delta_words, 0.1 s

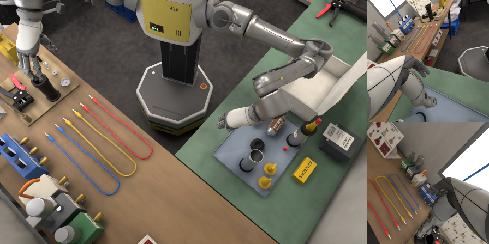R -440 699 525, 0 100 0, -29 0 -96, 104, tips 9 -10 133, 25 112 135, 7 113 135, -11 113 131. L 224 877 394, 16 97 18, 98 -18 12, 68, tips 12 -9 134, 26 -94 135, 7 -94 135, -11 -43 71. Base. Camera 1057, 3 91 41, 100 -3 0

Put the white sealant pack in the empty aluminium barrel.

R right 0 tipaway 0 L right 39 down 26 away 21 tipaway 6 cw 15 tipleft 1 open 1t500501500i500500500m500500500r500500501 B500500500
